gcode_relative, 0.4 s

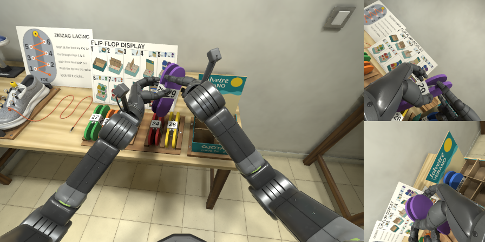R 556 16 1131, 69 71 -17, 53 -65 -54, 66, tips 14 6 124, 24 87 126, 7 89 125, -10 41 57, -21 41 52. L 537 69 1115, 62 -77 -16, -78 -63 0, 46, tips 16 -17 125, 24 -78 126, 6 -77 125, -10 -42 57, -22 -41 52. Base. Head 0 48. Camera 72 1 1464, 67 0 -75, 0 -100 0

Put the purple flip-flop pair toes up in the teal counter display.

T1 G91 G1 X0.0 Y0.0 Z0.0 A0.0 B0.0 C0.0 S51.5
T2 G91 G1 X-6.5 Y7.5 Z0.9 A0.0 B0.0 C0.0 S47.2
T2 M100 (index) 0.0 1.1 -1.0
T2 M100 (ring) 0.1 0.9 7.5
T2 M100 (little) 1.0 1.5 3.4
